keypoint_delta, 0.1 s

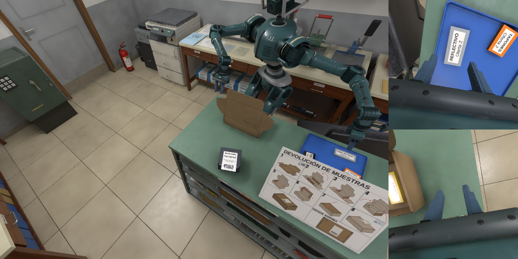R 93 795 1002, -22 94 -27, -79 -1 61, 36. L 745 840 535, 12 99 -11, -58 -2 -82, 59. Base. Camera 1786, -8 76 64, 100 10 0

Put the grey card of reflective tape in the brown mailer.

R500500500 L506541489501500501499500502 B500500500
